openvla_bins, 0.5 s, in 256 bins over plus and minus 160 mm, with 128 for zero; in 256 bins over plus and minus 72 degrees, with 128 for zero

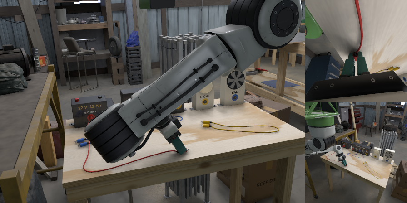R 97 163 970, 51 75 42, -31 -30 90, 12. Base. Camera 1318, -5 -94 -33

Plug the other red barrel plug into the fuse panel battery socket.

103 82 166 126 93 116 1 128 128 128
